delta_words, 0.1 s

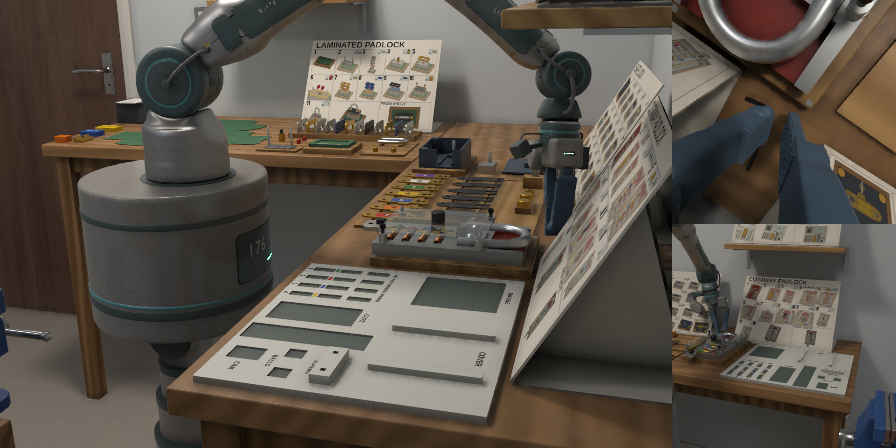R 352 389 1241, -4 98 -18, 3 18 98, 12. Base. Camera 423, -1 29 96, 100 3 0

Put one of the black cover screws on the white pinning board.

R left 15 up 15 away 6 tipaway 0 open 3 B500500500
